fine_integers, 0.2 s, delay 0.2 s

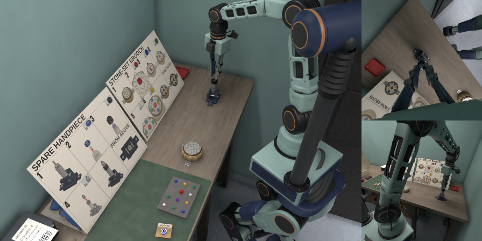R 483 -21 997, 0 1 -100, -100 -2 0, 19. Camera -383 925 1914, 55 -47 -69, -66 -76 0
48344,-2149,99720,-22389,21990,62,1869

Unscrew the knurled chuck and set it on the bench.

48340,-2150,99805,-29759,9993,31,0
